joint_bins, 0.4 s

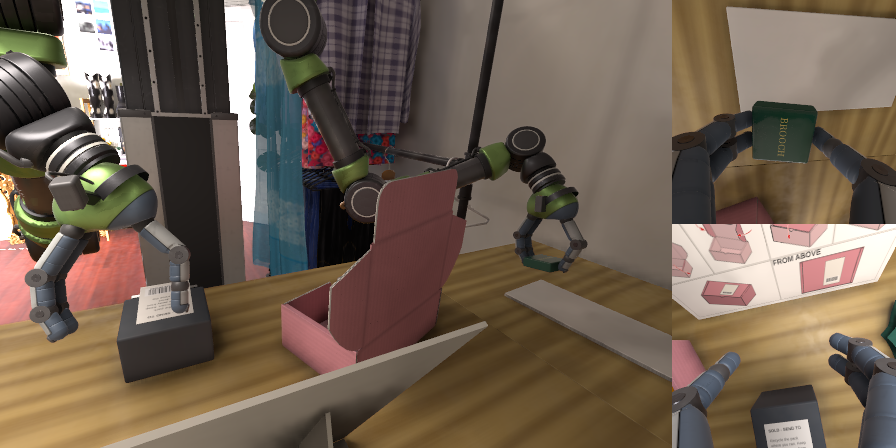R joints -11 -5 141 36 -98 117, 440 -89 970, 38 3 -92, -9 -99 -7, 89, tips 0 -54 146, 12 53 147, -12 53 147. L joints 59 21 97 42 -88 131, 440 636 908, 17 -3 -99, 99 -1 17, 53, tips 0 34 145, 12 -36 146, -12 -36 146. Torso joints 588. Base. Camera 800 -24 1174, -85 42 -32, 43 90 4

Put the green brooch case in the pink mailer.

128 128 128 128 128 128 182 128 128 128 128 128 128 128 128 128 170 93 171 181 100 103 77 128 128 128 128 128 128 128 128 128 128 128 128 128
